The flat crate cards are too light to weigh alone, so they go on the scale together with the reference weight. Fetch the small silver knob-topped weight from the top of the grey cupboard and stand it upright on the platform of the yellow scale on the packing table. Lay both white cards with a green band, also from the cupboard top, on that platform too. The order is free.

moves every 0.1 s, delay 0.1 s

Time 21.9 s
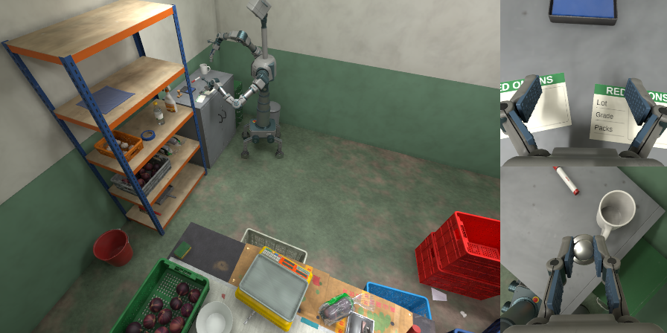C548 R394800929447583481465500594023e482735888 L377847826429564530539500592096e471844762

L501499493500498500484
L499500483500496500468
L497501472500494500500
L496501464500492500475
L497502463500492500500
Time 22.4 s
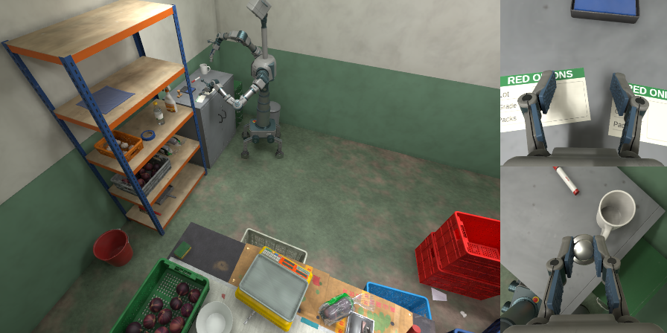C548 R394800929447583481465500594023e482735888 L376848816428564525532500595060e473844759

L498504468500493500500
L499508480500495500500
L499510491500497501500
L500508498
L501505500
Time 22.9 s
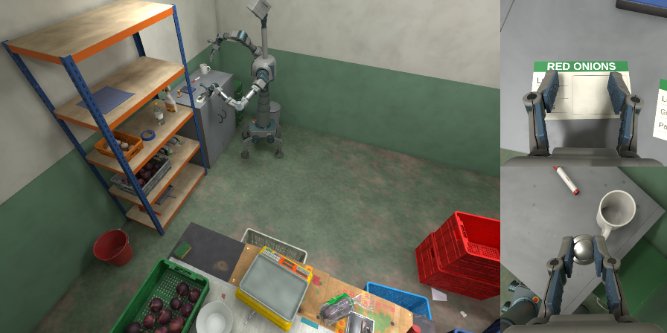C548 R394800929447583481465500594023e482735888 L374852804425564518523500597060e477845753

L502504501
hold
hold
L501504501500501498500
L501505502499502498500
L501505503499504499500
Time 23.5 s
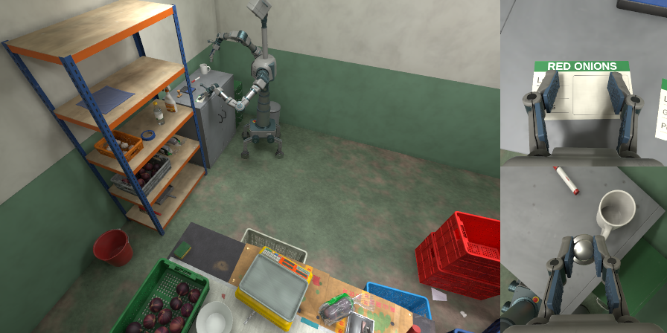C548 R394800929447583481465500594023e482735888 L374852804425563518524500597060e478845753

L501505504500507499500
L501505505500510498500
L501506506500511498500
L501506506500511499500
L501506506500511499500
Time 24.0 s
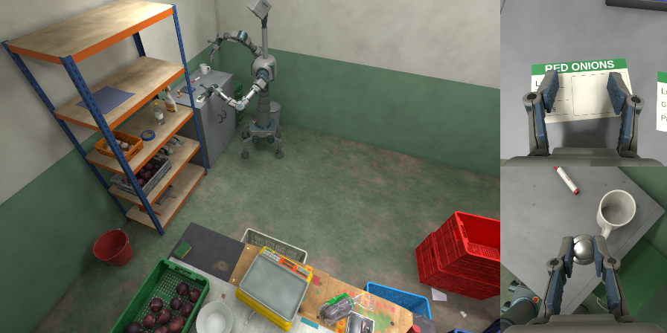C548 R395800929447583481465500594023e482735888 L374852805427563527535500594060e478843752

L501506506500511498500
L501505506500511498500
L501506506500509499500
L501506506500507499500
L501505505500505499500
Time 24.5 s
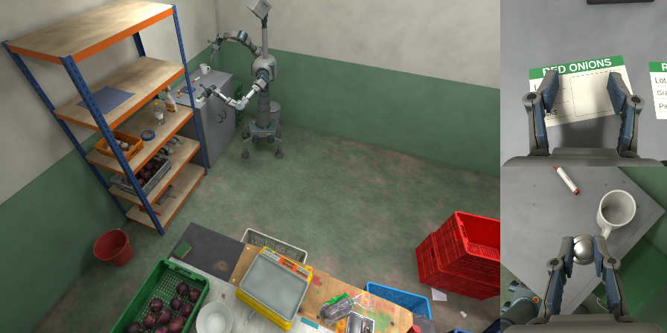C548 R395800929447583481465500594023e482735888 L374852807433563539550501587060e478841750

hold
hold
hold
L502505503500502498500
L502506503500503498500
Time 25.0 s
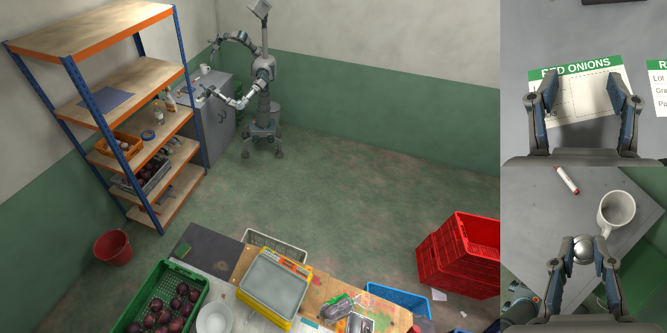C548 R395800929447583481465500594023e482735888 L374852807434563541553501585060e478841750

L503506503500505499500
L504506502500507499500
L504506502500508498500
L504506501499508498500
L505506501499507498500
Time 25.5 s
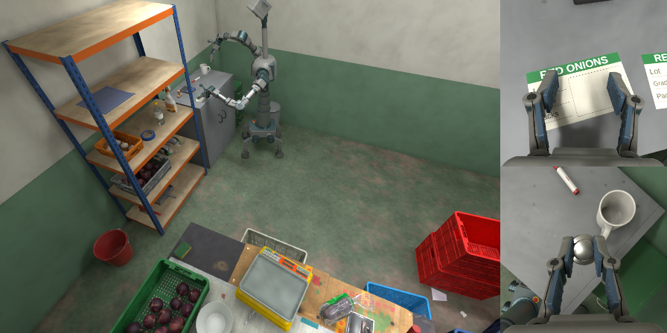C548 R395800929447583481465500594023e482735888 L374852807438563547561500579060e478841750

L505506501499507498500
L504505501499506498500
L504506501
L503506501499502499500
hold
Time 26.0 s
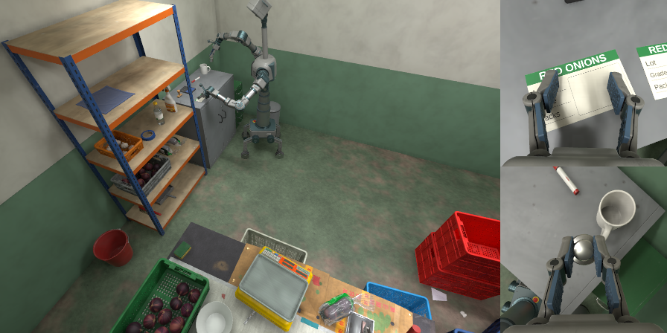C548 R394800929447583481465500594023e482735888 L375852807442563552567500575060e478840749

hold
L502495501499501498513
L502492504499500498523
L502490512500496499500
L503492521500492499516
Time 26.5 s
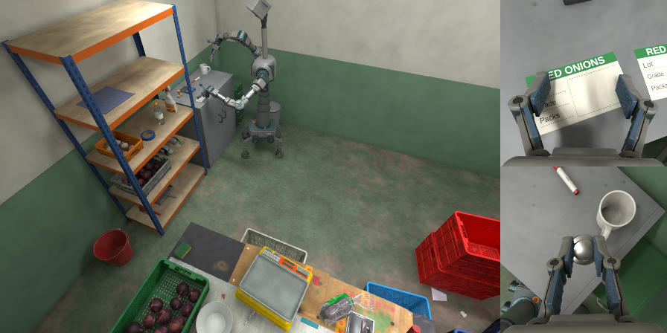C548 R394800929448583481465500594023e482735888 L375851808443564551566499575084e477839749

L503496530499489499500
L502501535499486499506
L502503533499486500500
L502504527499489500500
L502508517499493500500
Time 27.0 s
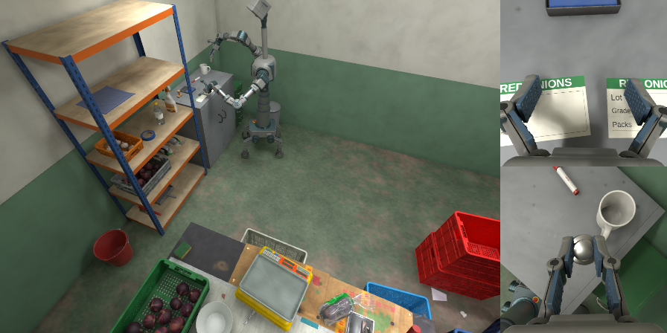C548 R394800929447583481465500594023e482735888 L376851823434565536548500588096e472842757

L502509508500497500500
L502509502
L502506500
L502506500
hold
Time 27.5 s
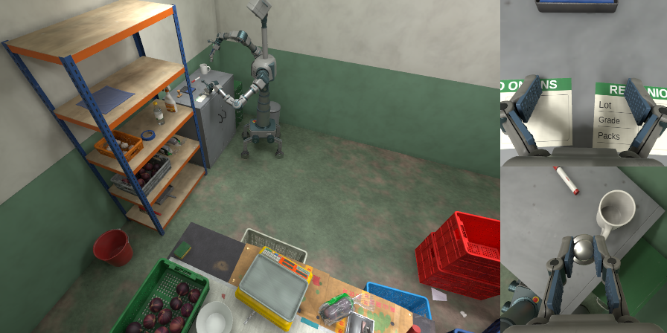C548 R395800929447583481465500594023e482735888 L376854827431565533544500590096e472844761

hold
hold
L505505498500500499481
L512503495
L520502491499499498462
L527503488499498498500
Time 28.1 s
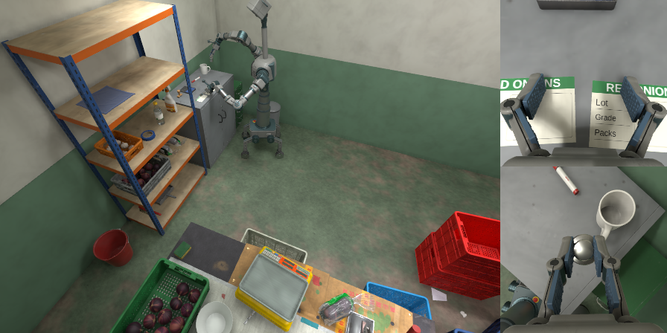C548 R394800929447583481465500594023e482735888 L379853826431564533543500590081e473845759

L530506486500497498500
L529508486499498498500
L525508488499498497500
L519507491
L512507494
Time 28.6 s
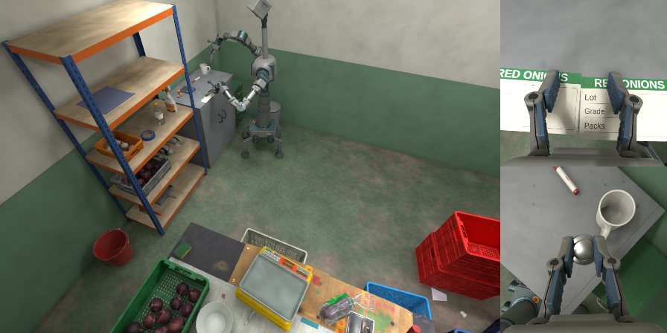C548 R394800929447583481465500594023e482735888 L392852820429564530539500592058e482846751

L507506497
L504506498
L503506498499500498500
hold
hold
L505506498
